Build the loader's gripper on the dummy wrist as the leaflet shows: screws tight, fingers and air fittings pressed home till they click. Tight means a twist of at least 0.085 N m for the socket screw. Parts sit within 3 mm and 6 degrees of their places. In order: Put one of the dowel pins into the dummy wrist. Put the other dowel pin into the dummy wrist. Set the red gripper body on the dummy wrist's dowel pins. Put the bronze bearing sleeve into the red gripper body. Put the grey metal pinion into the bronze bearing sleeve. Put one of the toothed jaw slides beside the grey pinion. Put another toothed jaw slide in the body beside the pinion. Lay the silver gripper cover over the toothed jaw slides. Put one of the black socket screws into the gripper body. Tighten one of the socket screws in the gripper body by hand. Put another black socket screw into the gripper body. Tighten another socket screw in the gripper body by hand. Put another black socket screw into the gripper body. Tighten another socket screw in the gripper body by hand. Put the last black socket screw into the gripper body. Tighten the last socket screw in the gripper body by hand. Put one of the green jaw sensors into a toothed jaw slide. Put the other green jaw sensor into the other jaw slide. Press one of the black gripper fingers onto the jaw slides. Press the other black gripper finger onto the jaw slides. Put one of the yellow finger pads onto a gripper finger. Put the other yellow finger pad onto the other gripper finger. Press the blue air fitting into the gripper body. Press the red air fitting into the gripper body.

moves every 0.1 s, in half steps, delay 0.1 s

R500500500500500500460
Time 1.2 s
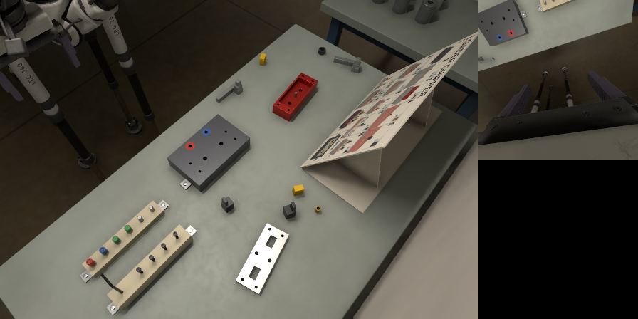C560 R407626370500600500428500431110e457605435

R500494500500500500460
R502482499500500500460
R504482495500500500460
R507490493500500500460
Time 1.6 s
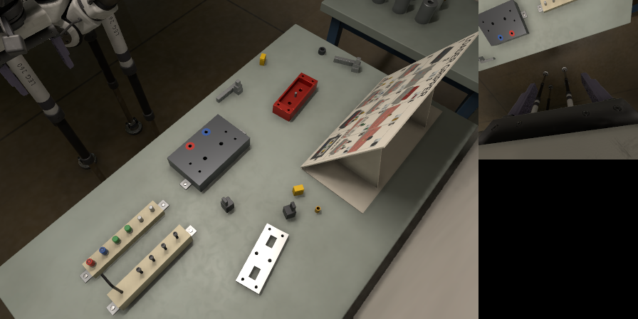C560 R407624370500600500428500431071e457604435

R516512484500500500460
R523532477500498500469
R533556467
R543574460500498500500
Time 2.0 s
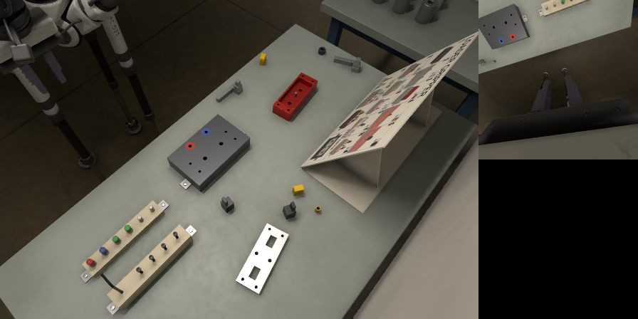C560 R411627366500600500428500430026e458606434

R548584454500498500500
R551588452e521542488
R550588450499498498500
R550588450
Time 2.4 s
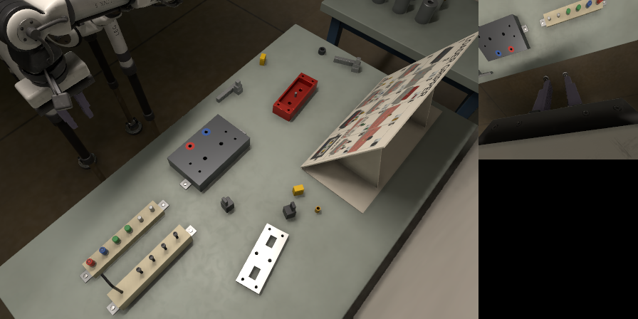C560 R422646356500600500429500429026e463616430

R550588450500498500500
R550588450500498500500
R550588450499496498500
R550588450
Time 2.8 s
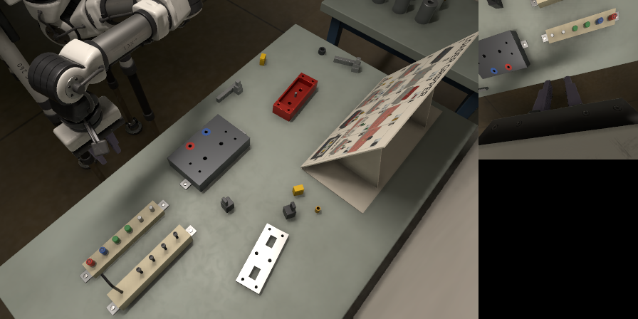C560 R431662347500600501430500428026e465624427

R550584450
R548582454500498500500
R542572458
R536562465497498500500
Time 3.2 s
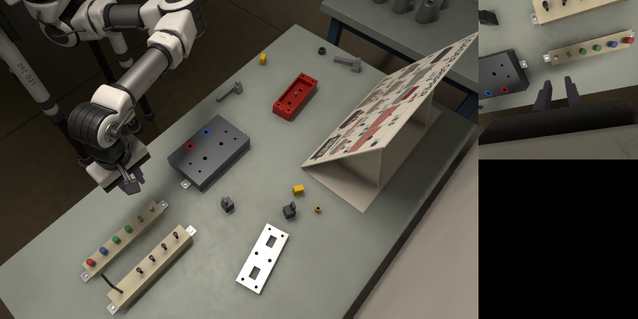C560 R441681336500600501432500427026e467635421

R528544473497498500500
R519530482
R510518490
hold
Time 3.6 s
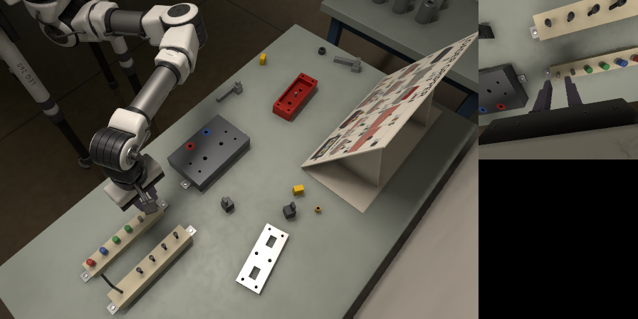C560 R445688332500600500432500426026e467639419

hold
hold
hold
R502500499
hold
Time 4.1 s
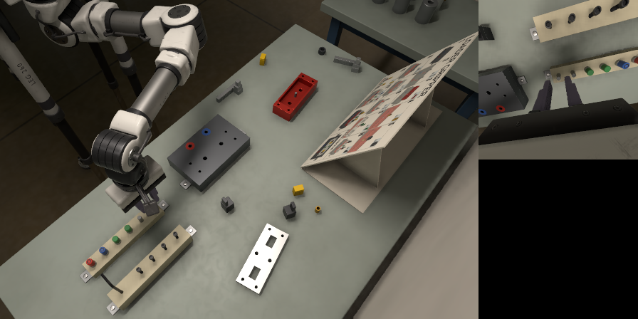C560 R446688332500600500432500426026e467639419

hold
hold
R497512502
R493524505
R493536507502500499500
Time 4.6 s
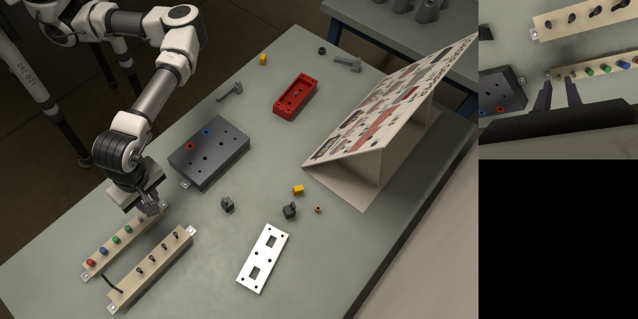C560 R445689332500600500432500426026e467639419

R495538506
R496536505
R500528503
R500516500
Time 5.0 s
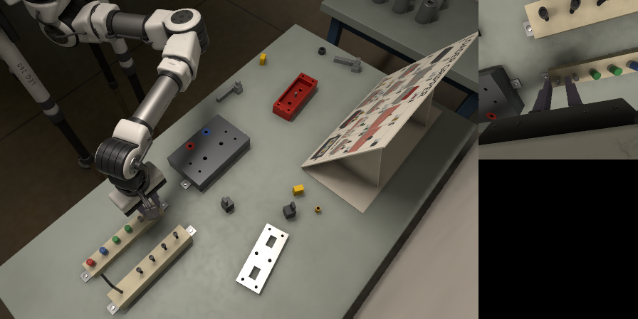C560 R445697333500600501432501426026e468643419

hold
hold
R500498500500500500474
hold
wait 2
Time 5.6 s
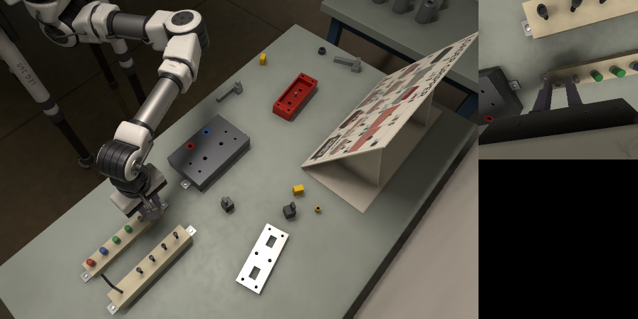C560 R444698333500600500432501426026e468643419

hold
hold
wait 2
R500488500
R501474502
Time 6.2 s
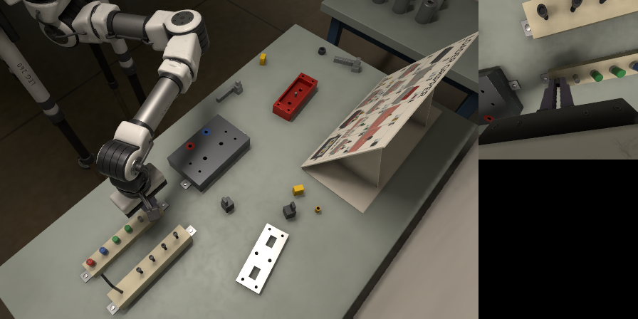C560 R444698333500600501432501426008e468643419

R503460505
R509458509
R517462517
R523470526
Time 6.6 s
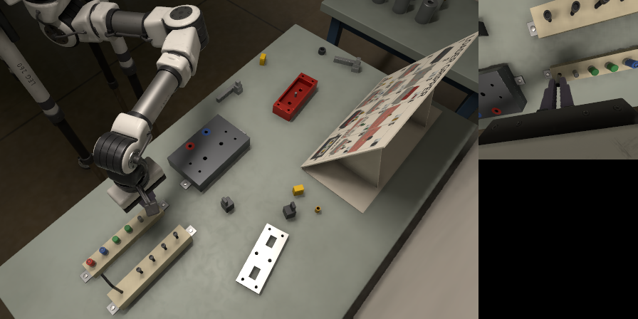C560 R445691334500600500432500426008e468640420

R536478541
R551482555
R563484568
R569484577
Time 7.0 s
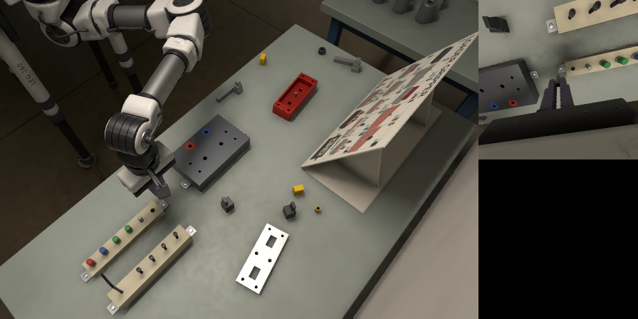C560 R452686341500600500432500426008e470638429

R571484580
R572484581
R572486581
R570486578
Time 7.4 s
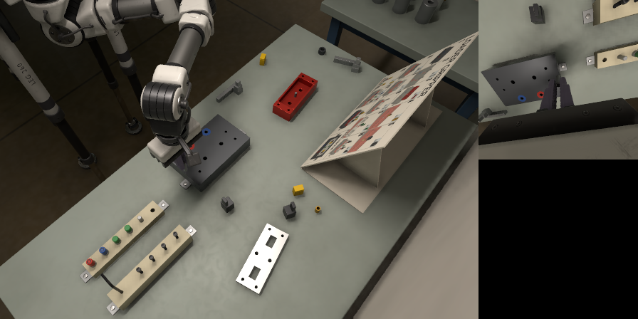C560 R466683357500600500432500426008e472637446

R564486570
R557488560
R545490549
R534496537
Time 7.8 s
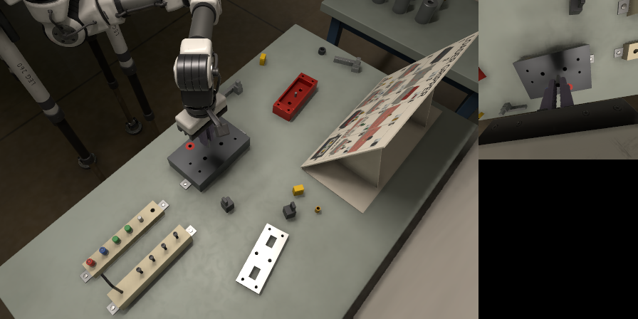C560 R479680371500600500432500426008e471638460

R523504526
R516514516
R509520509
R502522503
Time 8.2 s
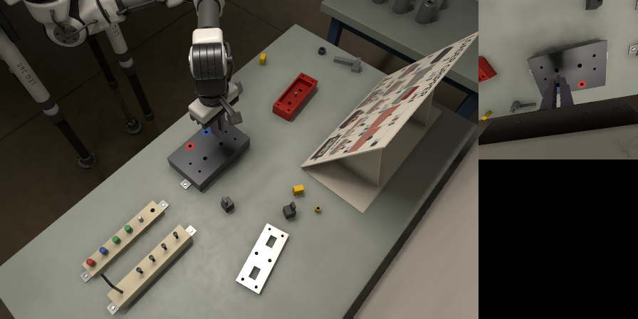C560 R485681377501600500432501426008e471638465

R500516500
hold
hold
hold
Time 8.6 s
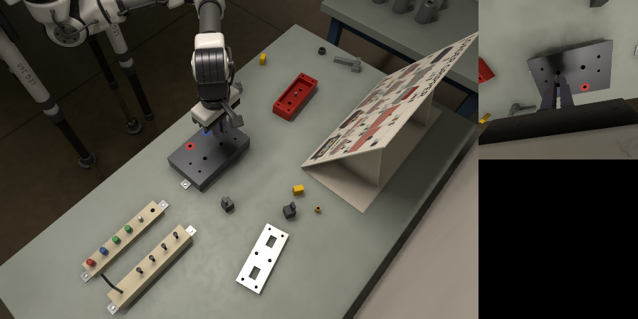C560 R485684378501600500432501426008e471640465

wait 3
R500502500
R500506500501500502500
R500510500
R500512500
R500512500
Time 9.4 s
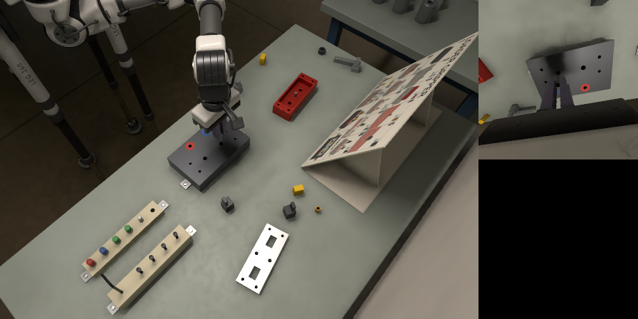C560 R485685378500600501432501426008e471640465

R500512500
R500512500
R500512500
R500512500
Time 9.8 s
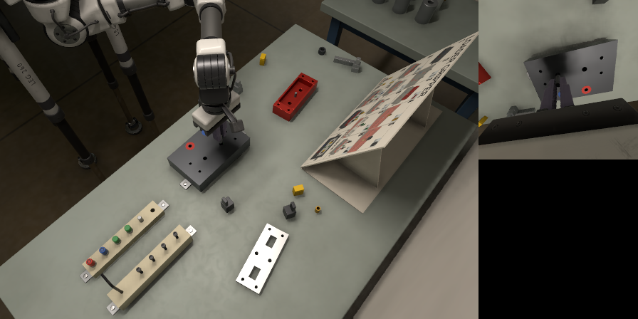C560 R485688378500600501432501426008e471642465

R500512500
R500512500
R500510500
R500514500
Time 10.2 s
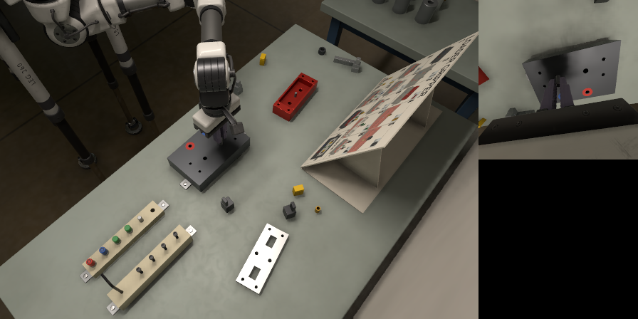C560 R485690377500600501432501426008e472643465

R500512500
R500512500
R498510501
R498512501
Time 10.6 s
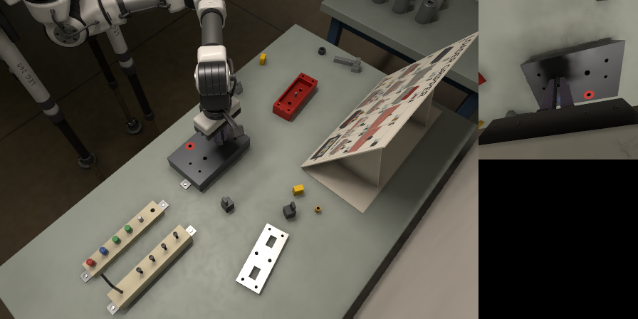C560 R485693377500600501432501426008e472644466

R498512501
R500512500
R500512500
R498510501
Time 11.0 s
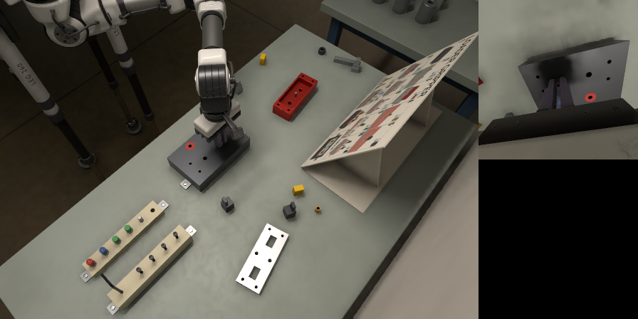C560 R485695377500600501432501426008e472645466

hold
hold
R500500500
hold
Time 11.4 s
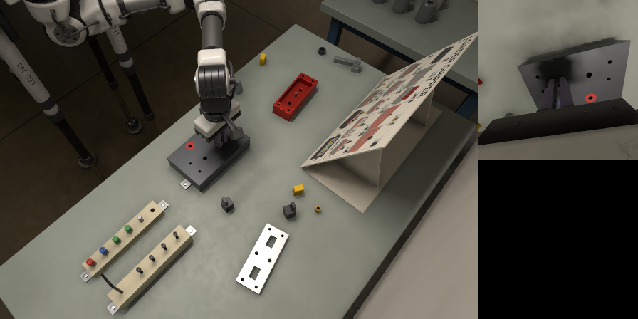C560 R485695377500600500432501426008e472645466

R500500500500500500500
hold
R500502500500500500511
hold
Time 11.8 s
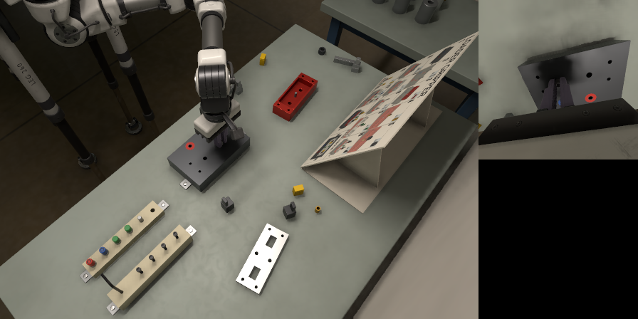C560 R485695377500600501432501426008e472645466

hold
hold
hold
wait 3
R500488500
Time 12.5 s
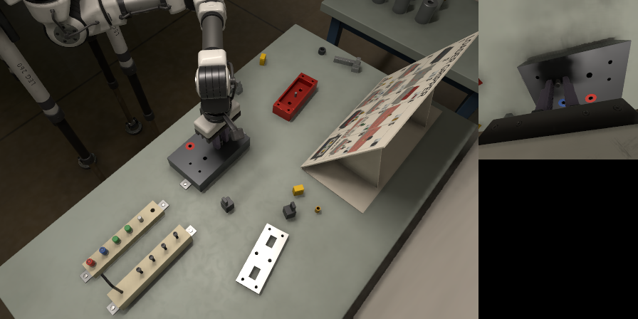C560 R485695377500600501432501426019e472645466

R499478498498500501506
R495472496
R491474491
R483478480
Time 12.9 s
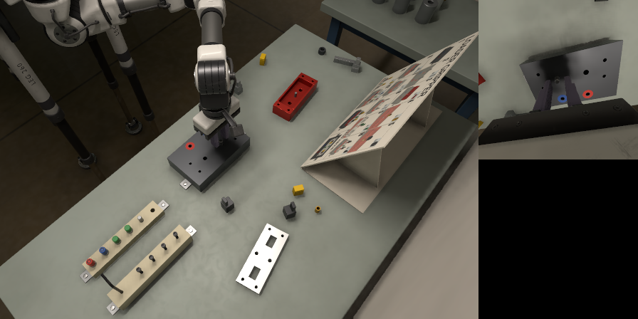C560 R485691377500600500432500426025e472644466

R474486470
R457494452
R443496437
R433498425
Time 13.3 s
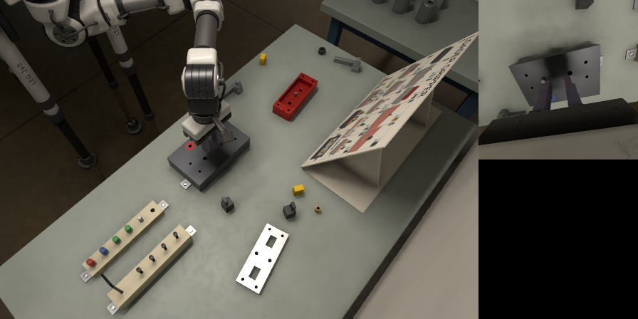C560 R476688368500600500432500426025e472641457

R426498420
R424496416
R424496416
R426496415
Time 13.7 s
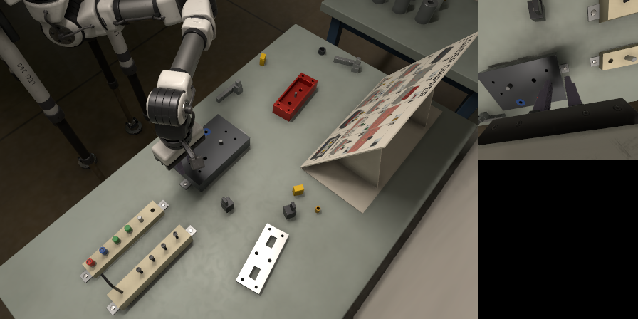C560 R463687354500600500432500426025e473640445

R425496418
R428496419
R433498425499498498500
R442498435
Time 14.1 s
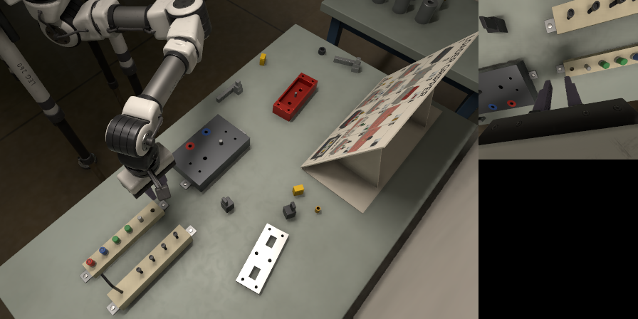C560 R449687337499600500432500426025e470638426

R452498449
R465498461
R477498474
R488498486
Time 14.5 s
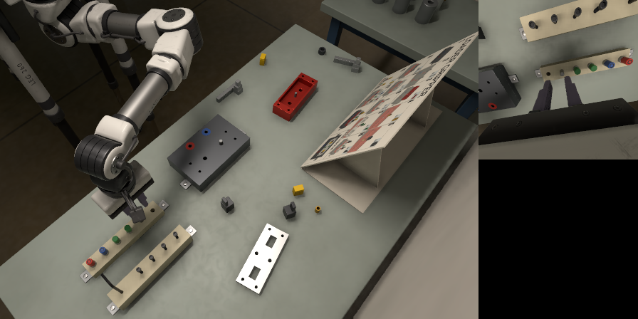C560 R440686327500600500433500426025e465638414

hold
hold
hold
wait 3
R500516500
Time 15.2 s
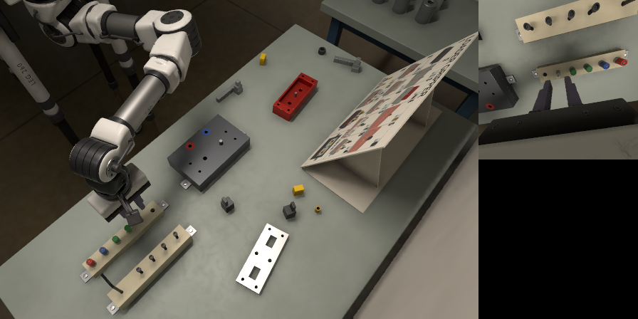C560 R439686326500600500433500426025e464637412

R500530500
R501544502
R498546501
R498540501
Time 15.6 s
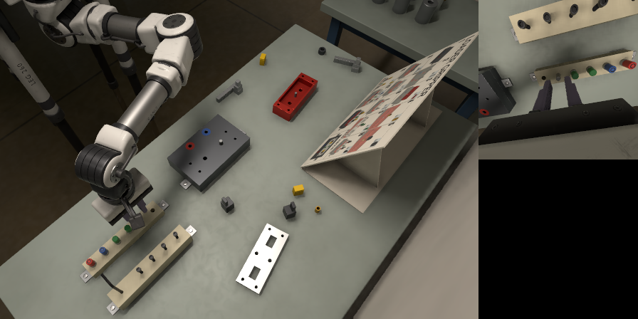C560 R439694326500600500433500426025e465641412

R498532501500502500500
R500518500
hold
hold
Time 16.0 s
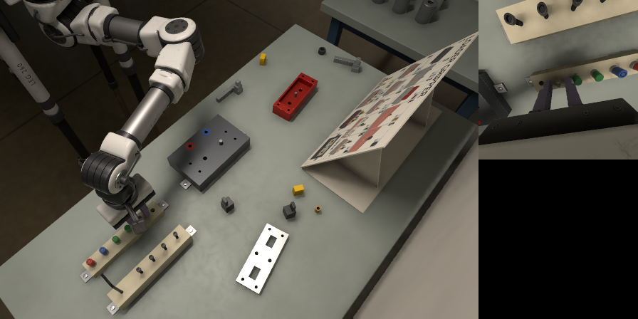C560 R438698326500600500433500426025e465643412

R500500500500500500475
hold
hold
hold
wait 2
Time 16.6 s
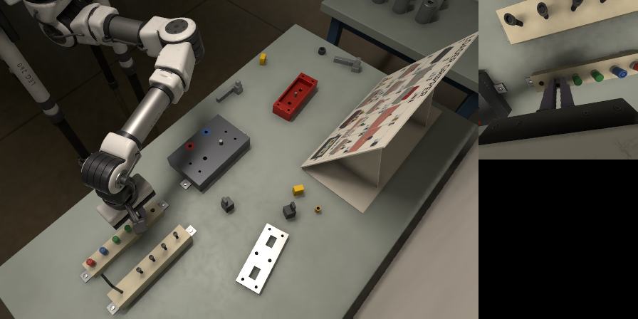C560 R439698326500600500433500426009e465643412

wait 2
R500496500
R500484500e500486500
R500468500e500470500
R500452500e500456500
R500446500e500450500
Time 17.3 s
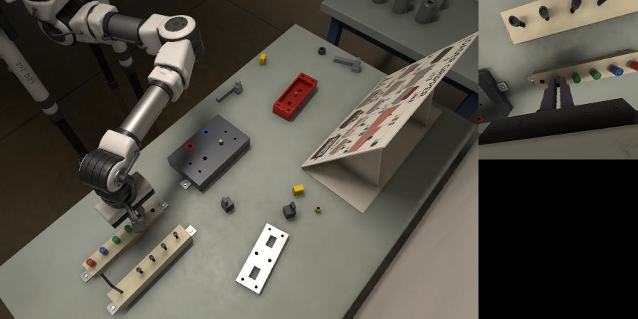C560 R439695326500600500433500426009e465640412

R500444500e500448500
R500448500e500450500
R500450500e500452500
R500456500e500454500
